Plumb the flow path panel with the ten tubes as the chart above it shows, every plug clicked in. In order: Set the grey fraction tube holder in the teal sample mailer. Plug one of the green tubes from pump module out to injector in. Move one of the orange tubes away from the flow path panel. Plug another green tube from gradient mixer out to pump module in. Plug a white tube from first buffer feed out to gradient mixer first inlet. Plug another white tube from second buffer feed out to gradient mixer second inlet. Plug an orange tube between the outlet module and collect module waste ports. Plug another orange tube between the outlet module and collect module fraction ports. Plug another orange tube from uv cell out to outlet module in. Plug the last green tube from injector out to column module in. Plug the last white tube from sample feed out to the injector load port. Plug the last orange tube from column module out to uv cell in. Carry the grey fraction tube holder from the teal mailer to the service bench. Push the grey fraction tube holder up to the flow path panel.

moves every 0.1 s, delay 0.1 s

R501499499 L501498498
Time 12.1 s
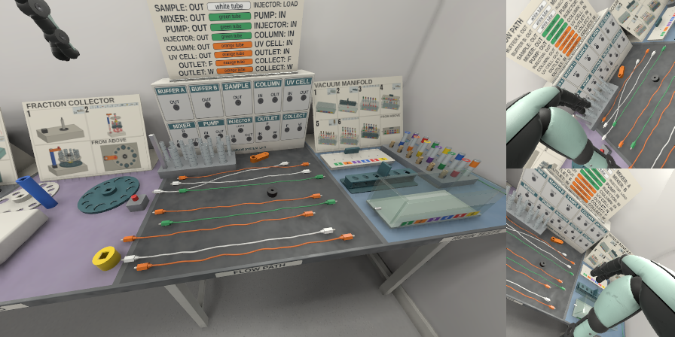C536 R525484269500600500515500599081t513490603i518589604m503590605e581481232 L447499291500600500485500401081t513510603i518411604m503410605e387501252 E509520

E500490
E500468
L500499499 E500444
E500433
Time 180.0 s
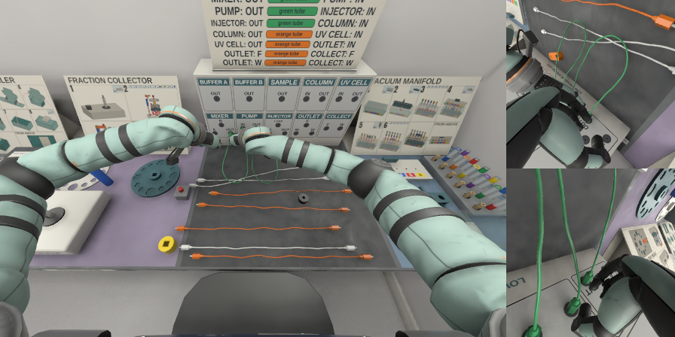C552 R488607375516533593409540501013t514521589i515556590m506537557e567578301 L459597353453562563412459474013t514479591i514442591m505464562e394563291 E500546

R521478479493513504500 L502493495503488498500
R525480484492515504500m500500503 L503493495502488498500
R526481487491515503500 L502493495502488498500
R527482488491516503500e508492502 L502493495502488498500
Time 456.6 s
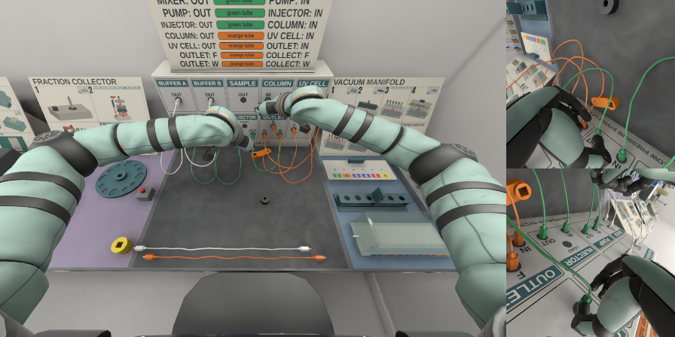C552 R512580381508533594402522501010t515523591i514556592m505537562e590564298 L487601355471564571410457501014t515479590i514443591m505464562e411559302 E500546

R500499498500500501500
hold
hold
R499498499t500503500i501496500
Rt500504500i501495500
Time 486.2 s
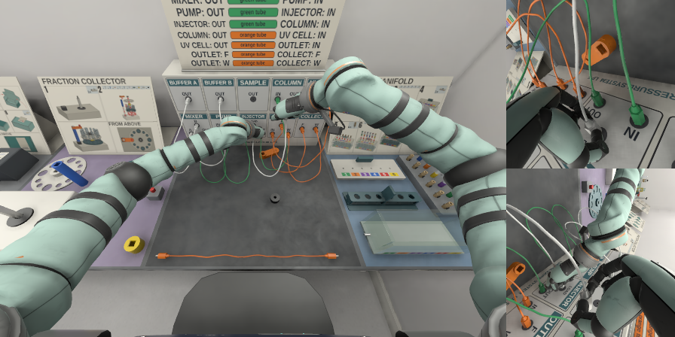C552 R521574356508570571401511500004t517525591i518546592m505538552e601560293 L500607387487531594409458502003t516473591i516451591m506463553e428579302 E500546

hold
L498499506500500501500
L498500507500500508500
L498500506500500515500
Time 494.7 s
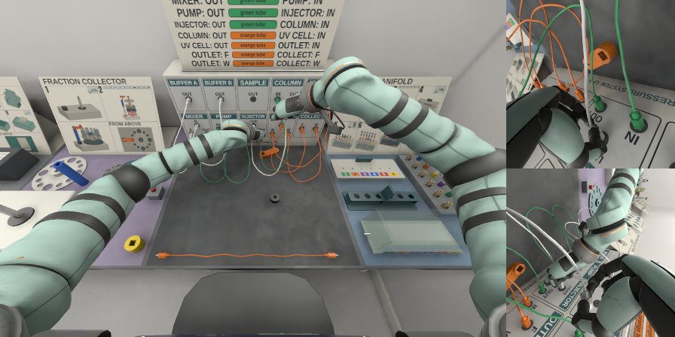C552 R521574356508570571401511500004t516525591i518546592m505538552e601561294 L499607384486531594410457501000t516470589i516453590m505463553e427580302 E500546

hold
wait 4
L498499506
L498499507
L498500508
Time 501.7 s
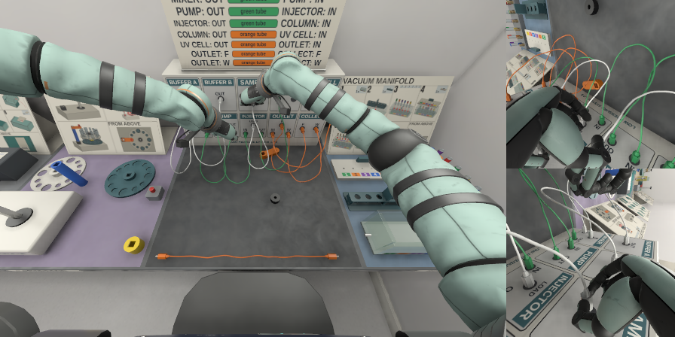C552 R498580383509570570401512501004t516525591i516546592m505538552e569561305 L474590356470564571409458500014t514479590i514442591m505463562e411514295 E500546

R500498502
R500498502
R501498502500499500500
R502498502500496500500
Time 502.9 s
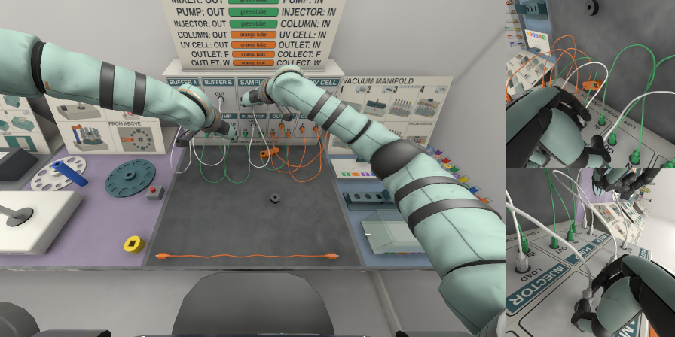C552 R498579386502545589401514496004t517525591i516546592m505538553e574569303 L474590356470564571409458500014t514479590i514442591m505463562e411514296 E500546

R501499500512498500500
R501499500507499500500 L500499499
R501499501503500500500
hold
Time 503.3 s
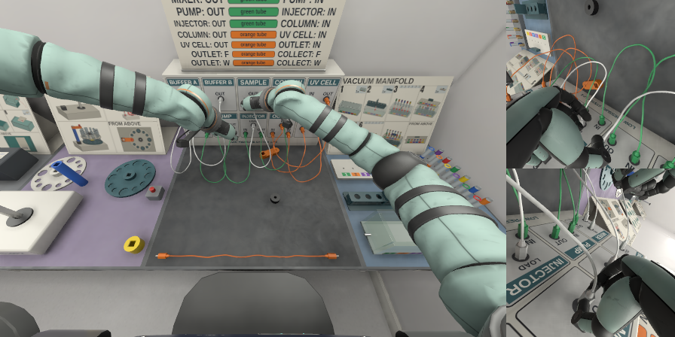C552 R498579385501535594401515496004t517525591i516546592m505538553e576572301 L474590356470564571409458500014t514479590i514442591m505463562e411514295 E500546

hold
hold
hold
hold
Rt499521487i505480483
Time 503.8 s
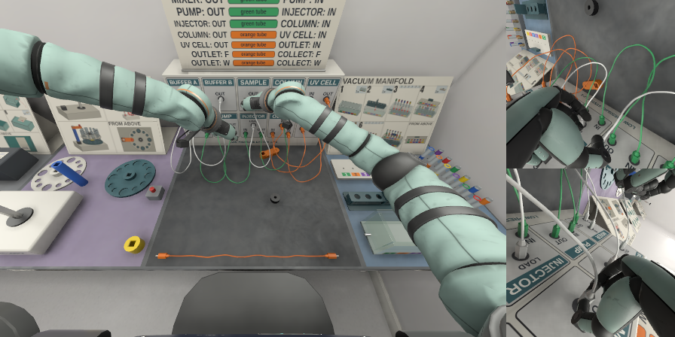C552 R498579386501535594401515496004t517525591i516546592m505538553e576572301 L474590356470564571409458500014t514479590i514442591m505463562e411514296 E500546

R500499501500501500500t500524484i506477480
R501499502t500526483i506476479
R501499504
R501499505i506475478
R501500506501500498500
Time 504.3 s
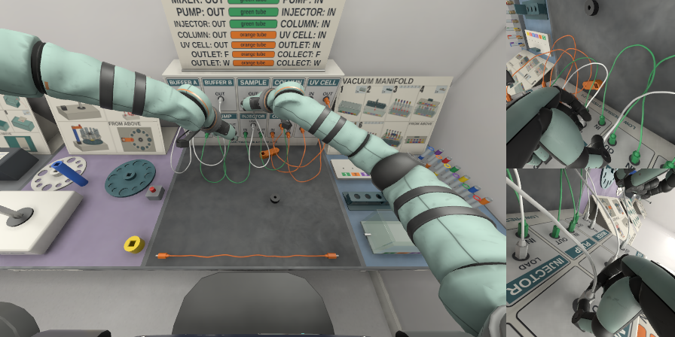C552 R498579386502535594401514496004t517526591i516547592m505538553e575573302 L474590356470564571409458500014t514479590i514442591m505463562e411514296 E500546

R501500507501500492500
R501501507500500485500
R501501506500500482500
R501501506500501481500
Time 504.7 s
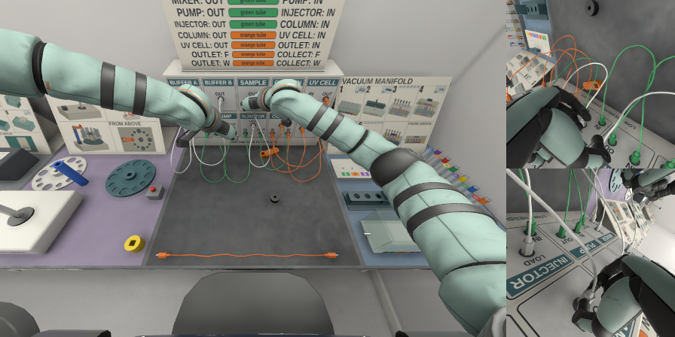C552 R498579387506533594404529496004t517526591i516547592m505538553e573568305 L474590357470564571409458500014t514479590i514442591m505463562e411514297 E500546

R501501507500501481500
R501500506500500483500
R501500504499500489500
hold
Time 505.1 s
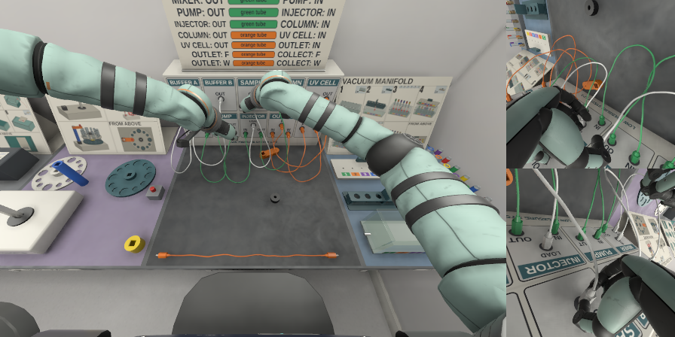C552 R499579387515530594415552497004t516526591i516547592m505538553e568562306 L474590356470564571409458500014t514479590i514442591m505463562e412514296 E500546

hold
hold
hold
hold
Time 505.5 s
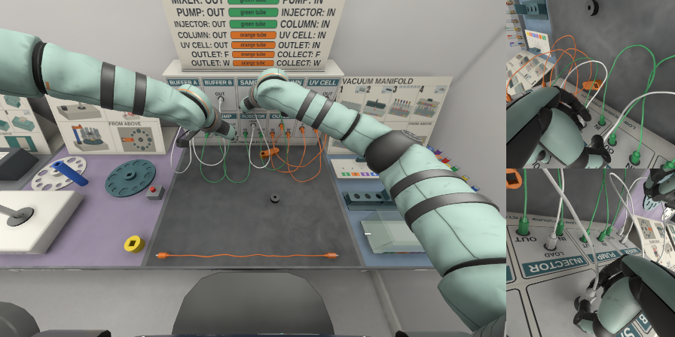C552 R498579387516531594416553496004t514526591i516547592m505538553e568562306 L474590356470564571409458500014t514479590i514442591m505463562e411514296 E500546

hold
hold
hold
hold
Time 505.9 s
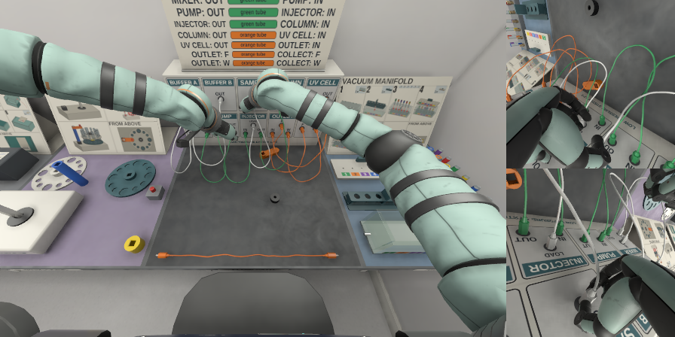C552 R498579387516531594416553496004t514526591i516547592m505538553e568562306 L474590356470564571409458500014t514479590i514442591m505463562e411514296 E500546

hold
hold
hold
hold
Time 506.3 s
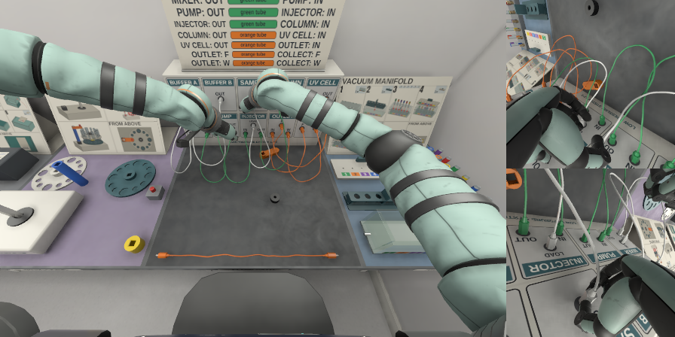C552 R498579387516531594416553496004t514526591i516547592m505538553e568562306 L474590356470564571409458500014t514479590i514442591m505463562e411514296 E500546

R500499500
hold
Ri506475476
hold
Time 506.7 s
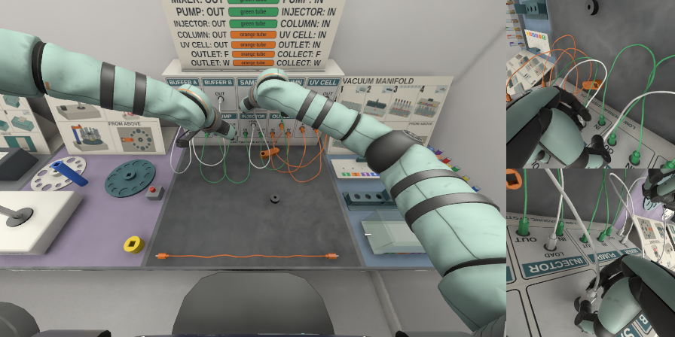C552 R498579387516531594416554497003t514526591i516547593m505538553e568562306 L474590356470564571409458500014t514479590i514442591m505463562e411514296 E500546

R500498499
hold
hold
hold
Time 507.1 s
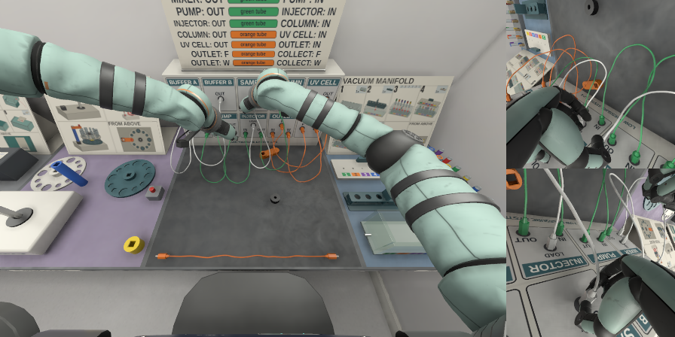C552 R498579386516531594416554496003t514526591i516547593m505538553e568561306 L474590356470564571409458500014t514479590i514442591m505463562e411514295 E500546

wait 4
R500498498
Rt501516491i503482487
Rt500503499i500496499
Rt500499500i500501500
Rt500498500i500502500
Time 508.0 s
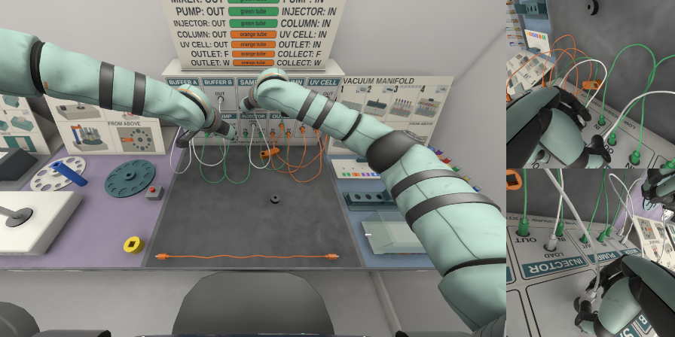C552 R498579386516531594416554496004t513526591i515547593m505538553e569561305 L474590356470564571409458500014t514479590i514442591m505463562e411514295 E500546

Rt500498500i500502500
Rt500497500i500502500
Rt500494500i499508499m500499503
Rt501497499m500499506
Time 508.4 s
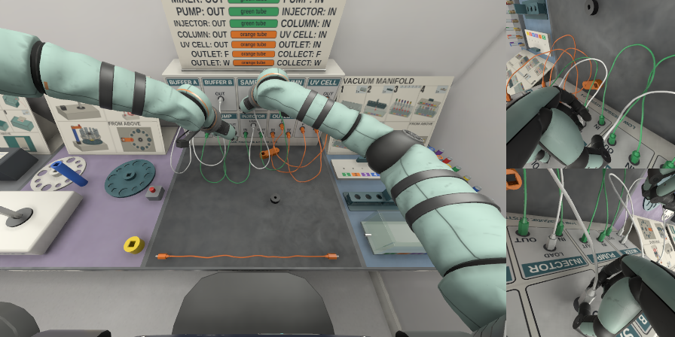C552 R498579386516531594416554496010t513522591i515551593m505537554e569561305 L474590356470564571409458500014t514479590i514442591m505463562e411514295 E500546

Rt501501499i499504499m500499506
Rm500500505
Rm500500504
Rt500502500
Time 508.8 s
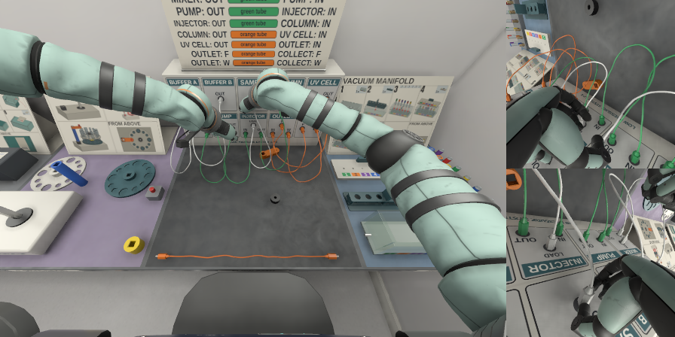C552 R498579386516531594416554496011t514522590i514555592m505536561e569561305 L474590356470564571409458500014t514479590i514442591m505463562e411514295 E500546

R501499500t500501500
R501499502500500502500
R502499502500500504500
R502499499501501506500
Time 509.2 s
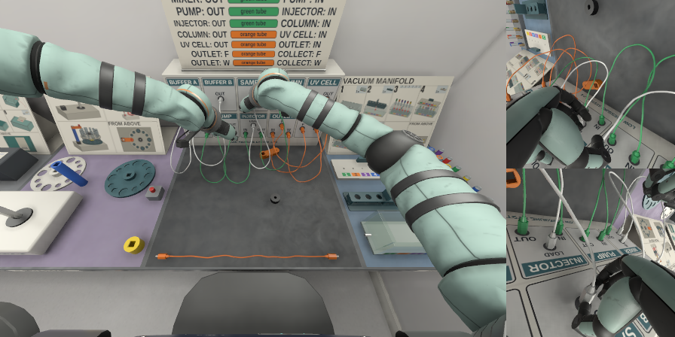C552 R499580387515531594414551496010t514523590i514555592m505536562e569562305 L474590356470564571409458500014t514479590i514442591m505463562e411514295 E500546

R501498495501501509500
R501498492500501512500
R502499491500501515500
R502498491501501516500
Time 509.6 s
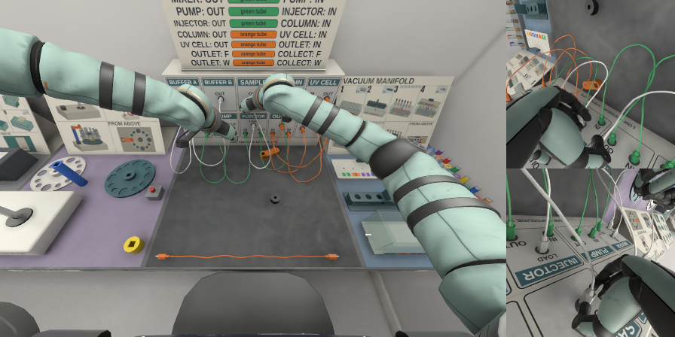C552 R499580385511533594406535498010t514523590i514555592m505536562e573567303 L474590356470564571409458500014t514479590i514442591m505463562e411514295 E500546

R502498491501501515500
R502498493501501513500
R501498494501501510500
R500498495500500507500
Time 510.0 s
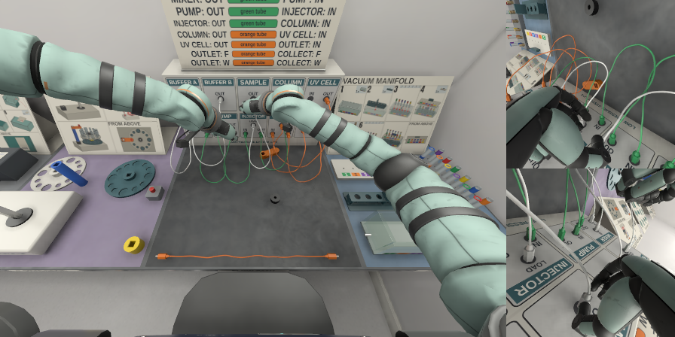C552 R499579382506534594401516500010t514523590i514555592m505536562e577574300 L474590356470564571409458500014t514479590i514442591m505463562e411514295 E500546

R500499497500500504500
hold
hold
R500500499t500504500i500495500
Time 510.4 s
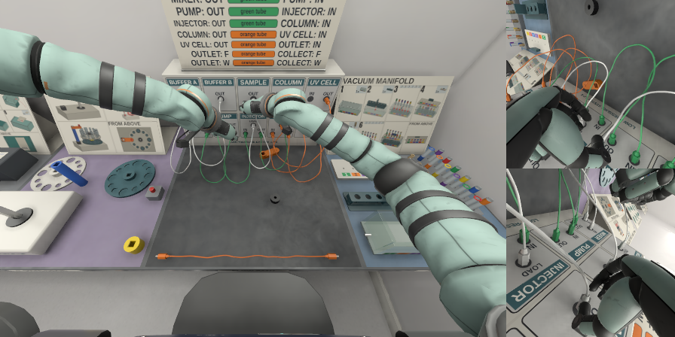C552 R499580381505534594401513500010t514523590i514555592m505536562e578575299 L474590356470564571409458500014t514479590i514442591m505463562e411514295 E500546

R500501499i501494500
hold
Rt500502500
Rt500502500
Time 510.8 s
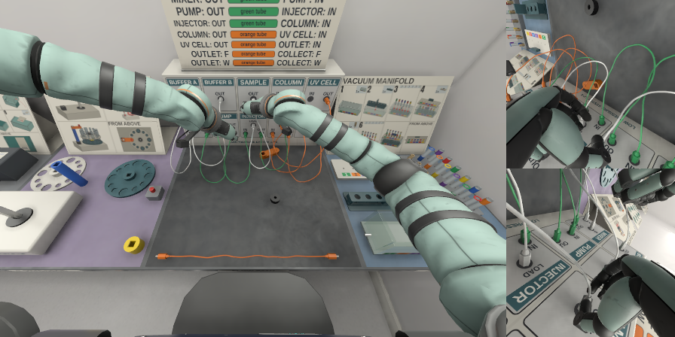C552 R499580382505534594401513500003t514528591i515550592m505536562e578576299 L474590356470564571409458500014t514479590i514442591m505463562e411514295 E500546

R500498499t500502500
R500498501t500499499i500498499
R500498502t501504497i501493496m500500499
R500497501t500501500i499500500m500500501
R500496500500500501500i500502501m500500501
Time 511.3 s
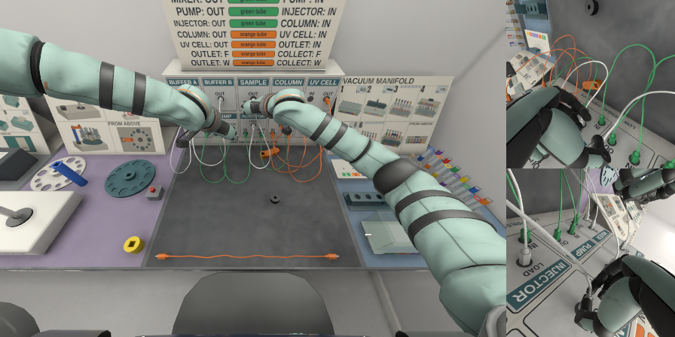C552 R499580382505534594401513500000t515529589i516547590m505536562e577575300 L474590356470564571409458500014t514479590i514442591m505463562e411514295 E500546

R501496500
R501497502i500502501
R500498503t499500501i499502501
R501499504t499499502
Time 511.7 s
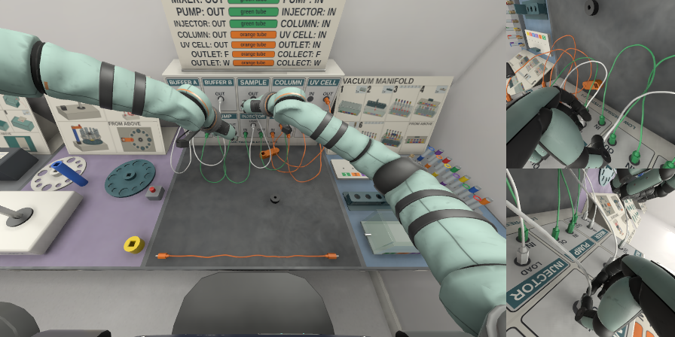C552 R499579383504534594401512500000t515530589i516548591m505536563e577575300 L474590356470564571409458500014t514479590i514442591m505463562e411514296 E500546

R501500505
R501500506i499502502
Rt499498503
hold
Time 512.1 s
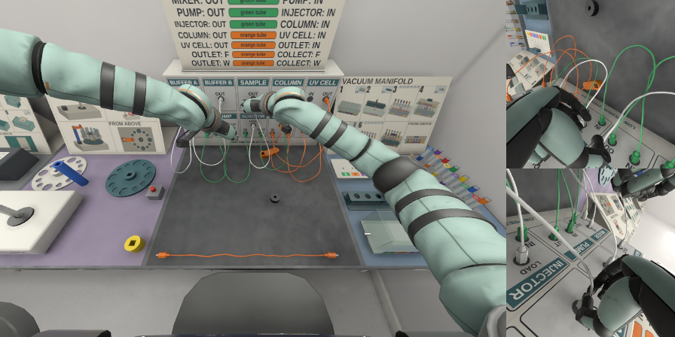C552 R499579384504534594401512500000t515531589i515549591m505536563e577575301 L474590357470564571409458500014t514479590i514442591m505463562e411514297 E500546

hold
Rt499497503
Ri499502502
Rt499496504
R502501506
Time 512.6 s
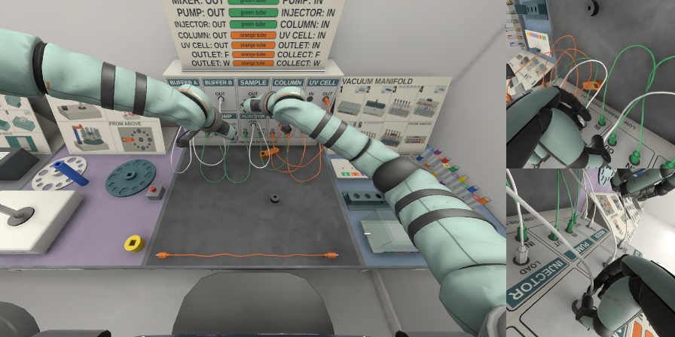C552 R499579384504534594401512500000t515531589i515549591m505536563e577575301 L474590357470564571409458500014t514479590i514442591m505463562e411514297 E500546

Rt499495504
R501501507i499502503
R501501508
R502501509t498495504
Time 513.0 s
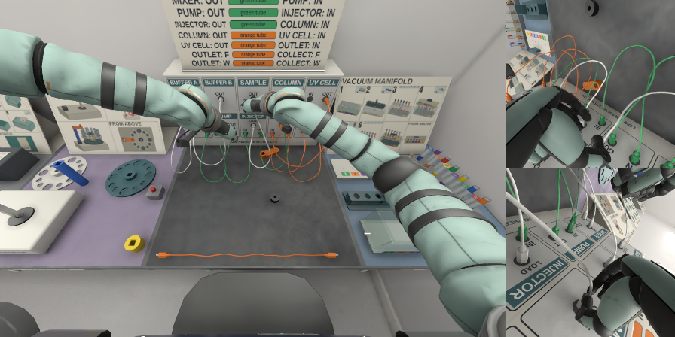C552 R499579384504534594401512500000t515531590i515549591m505536563e577575302 L474590357470564571409458500014t514479590i514442591m505463562e412514297 E500546

R502501510t498495504
R502502511i499503503
R502502512t498495504
R502503513
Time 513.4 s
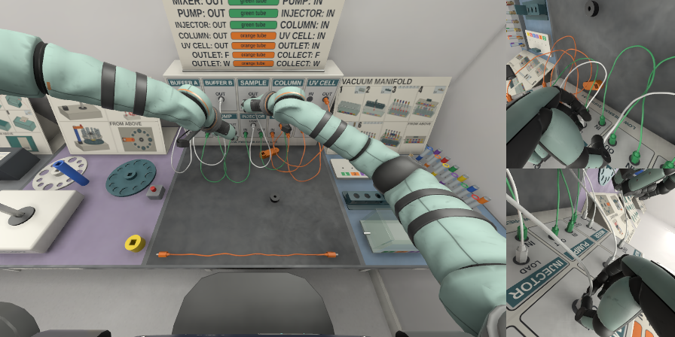C552 R499579385504534594401512500000t515530590i515548591m505536563e576574302 L474590357470564571409458500014t514479590i514442591m505463562e412514298 E500546

R502503514i499504503
R502503515t498494505
R502504514t498494505
R503503513t497494505i499504504
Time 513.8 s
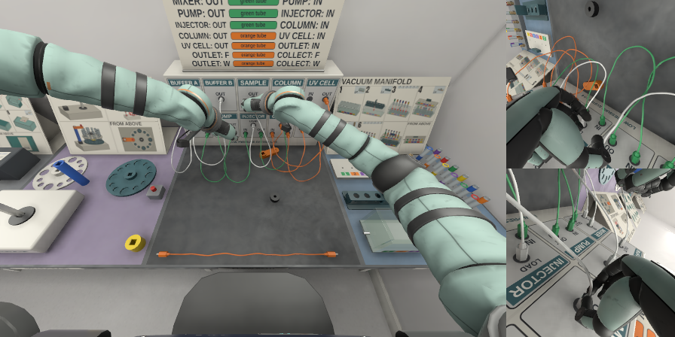C552 R499579386504534594401511500000t515531590i515549591m505536563e576574303 L474590357470564571409458500014t514479590i514442591m505463562e412514298 E500546

Ri499504504
Rt497493506
hold
Ri499505504
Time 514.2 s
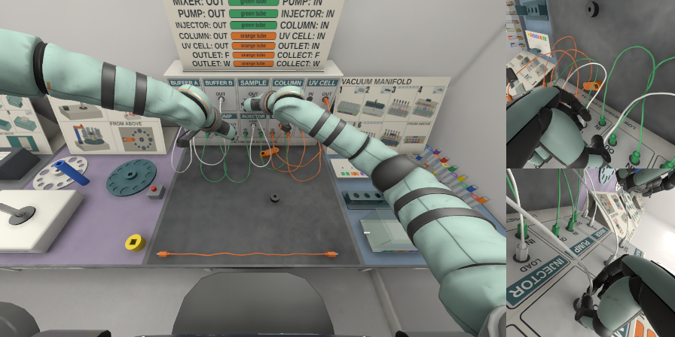C551 R499579386504534594401511500000t515531590i515549591m505536563e576574303 L474590357470564571409458500014t514479590i514442591m505463562e412514298 E500546

Ri498505504
Rt496492505
R502502511t496484505i497512503 L499501503
R502501507t496480505i497517503 L498501502500499500500
R501500503t496479505i497518503 L495501500500496500500
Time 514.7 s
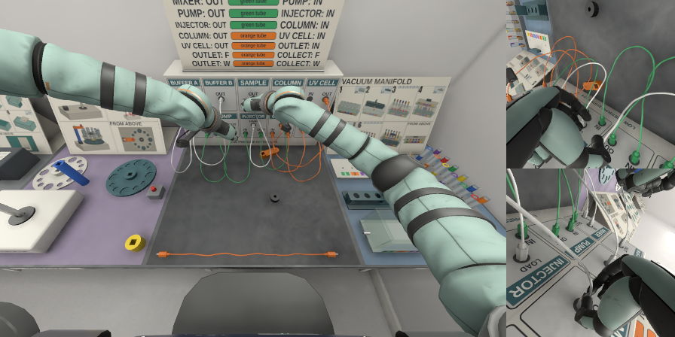C552 R499579386504534594401512500007t515527590i514557594m505536563e576574302 L473590356470564571409458499014t514479590i514442591m505463562e411514297 E500546

R502498500t496480504i500504499 L492499497501493499500
R500495490t501501498i501495498 L489497491502491498500
R500493483t502509497 L486496485503488496500
R499489477t502510497 L484496485505487495500
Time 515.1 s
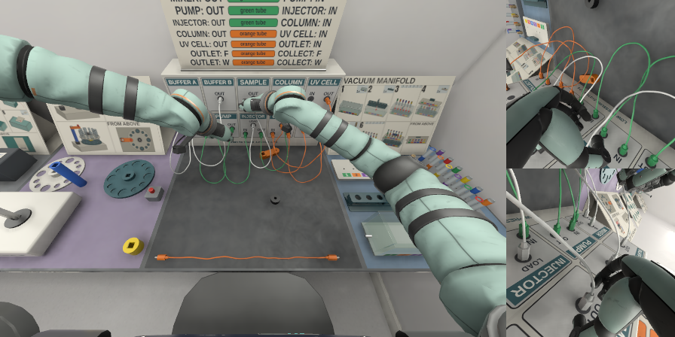C552 R499578381504534594401512500018t513517592i514559592m505536563e578575300 L467590351461563567409462483014t514479590i514442591m505463562e406515293 E500546

R499482471499500500500i500498499 L482497487505486495500
R501481469496504502500 L482499489505486494500
R504486471493510504500 L484499490505487493500
R507491475491514505500 L485498490505488493500
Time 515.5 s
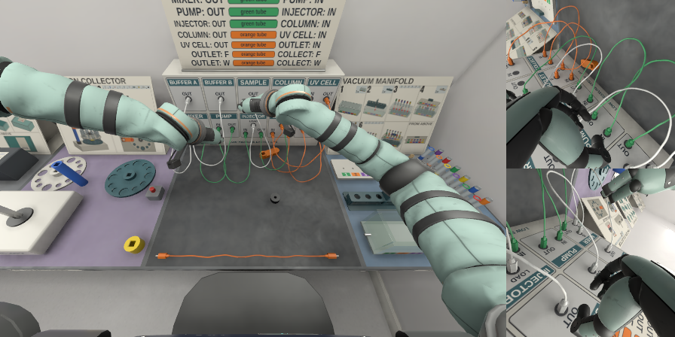C552 R501572368512541590401508509014t514521591i514558592m505536563e580575299 L459590347454562564411474462014t514479590i514442591m505463562e399518290 E500546

R508495479489515505500 L485497490505488494500
R508497483488514505500 L485498489505489494500
R508497485488514505500 L486498490504489494500
R508497485488514505500 L486498491503489494500
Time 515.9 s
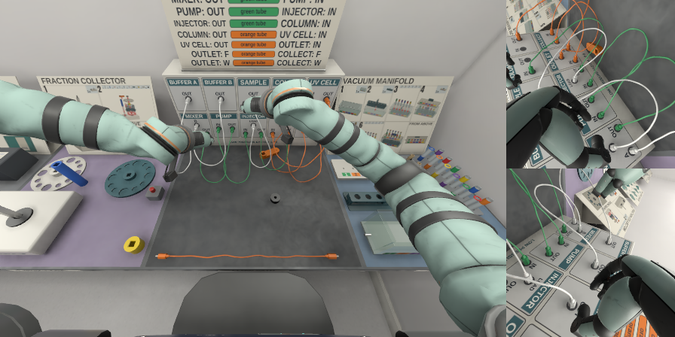C552 R504572362525556579404504527014t514521591i514558592m505536563e577576300 L453589343451563560416484448014t514479590i514442591m505463562e394521287 E500546

R508498485488514504500 L486498491503489494500
R509499485487514503500 L486498490503489495500
R509499485487514503500 L486498490502489495500
R509499484488514503500 L485498489501489495500
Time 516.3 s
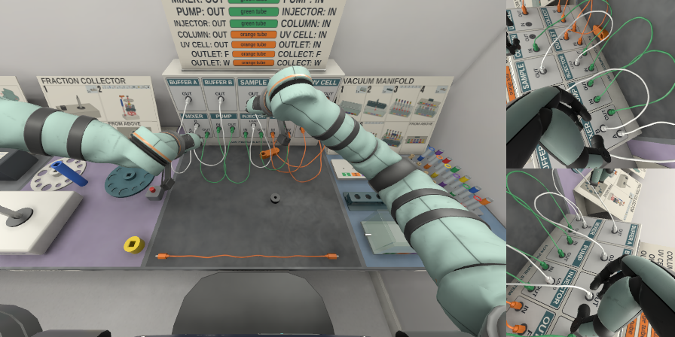C552 R509572354537573558412506548014t514521591i514558592m505536563e574574301 L446589339446566553427494432014t514479590i514442591m505463562e389522284 E500546

R510500484489515502500 L484498489501489496500e494499493
R510501483490516500500 L483498489500488496500e495497493
R511502481491516499500 L482498488499487497500
R511504480492516498500 L481498487498486498500
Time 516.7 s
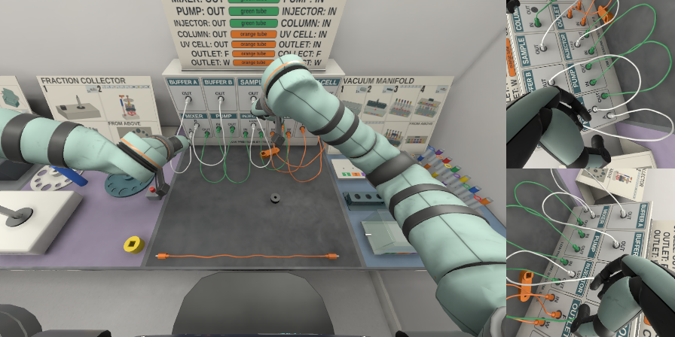C552 R513574345548580537426514566014t514521591i514558592m505536563e572571303 L437589334441569542440498420014t514479590i514442591m505463562e386522280 E500546

R512507479495517497500e508474505 L480499487497486499500
R512508478498517496500e512462506 L480499488497487500500
R512509478500517495500e510457505 L480498487496487500500
R512510478501518495500e505452503 L480498487496486501500
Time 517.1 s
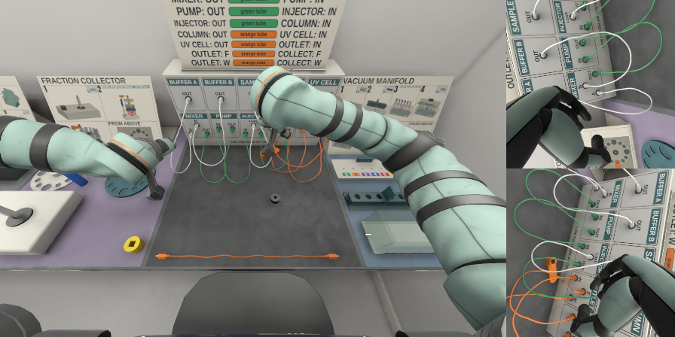C552 R519578336561576522446520582014t514521591i514558592m505536563e577555305 L428589328435572525458494410014t514479590i514442591m505463562e383521276 E500546

R513511477503518496500e500448501 L479499487496486502500
R513512476504518496500e493447499 L479500487496486502500
R514512477504518496500e487454498 L479500486497486502500
R514510477504518497500 L479499487498486502500
